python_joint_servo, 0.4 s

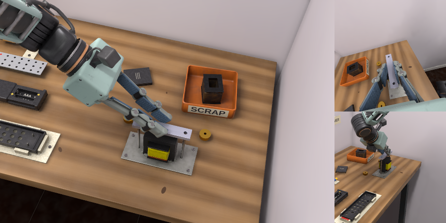R joints -5 33 9 107 -65 66 -47, 535 -120 111, 13 -77 -63, -98 -18 1, 21. Torso joints 267. Camera 117 -292 727, 57 21 -79, 41 -91 6
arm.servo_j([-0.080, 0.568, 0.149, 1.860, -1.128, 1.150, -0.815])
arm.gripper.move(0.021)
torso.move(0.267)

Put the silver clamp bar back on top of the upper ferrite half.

arm.servo_j([-0.084, 0.589, 0.144, 1.863, -1.138, 1.138, -0.793])
arm.gripper.move(0.010)
